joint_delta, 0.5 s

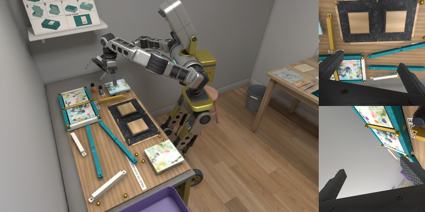R joints 75 57 -79 75 -36 35 61, 631 -242 198, 61 72 -34, -65 21 -73, 110. L joints 125 16 -106 68 -57 97 -130, 490 82 338, 0 0 -100, 0 100 0, 110. Torso joints 404. Base. Camera 466 1107 944, -17 -75 -63, -97 23 -1

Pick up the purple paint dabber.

R586330455333230790601500 L500500500501500500500500 B500500500
